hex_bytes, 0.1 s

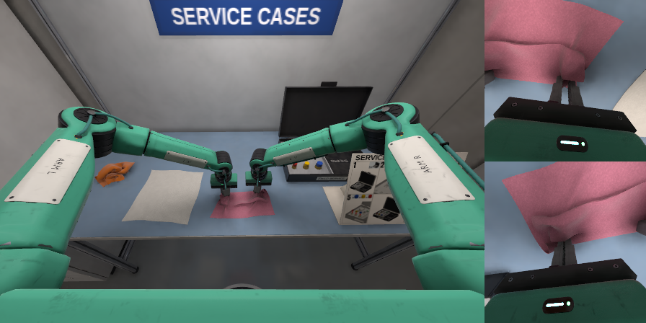R 70 648 432, 1 100 0, -100 1 -2, 2. L -76 647 419, 0 100 1, -100 0 -2, 12. Base. Head 0 46. Camera 662, 0 72 70, 100 0 0

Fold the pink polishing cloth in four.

800800800800800800FFF8017FE8057F9800800F2C800800800800800
